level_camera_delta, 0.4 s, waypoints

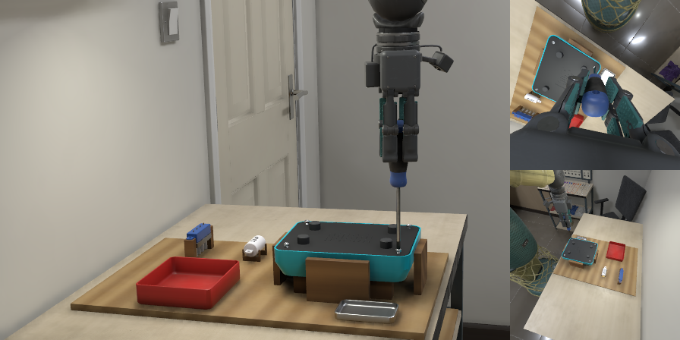R 207 231 1236, 0 100 1, -4 1 -100, 30. Base. Camera 1339, -1 20 98, 100 4 0

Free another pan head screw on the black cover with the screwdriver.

R500501500499405500470 B500500500
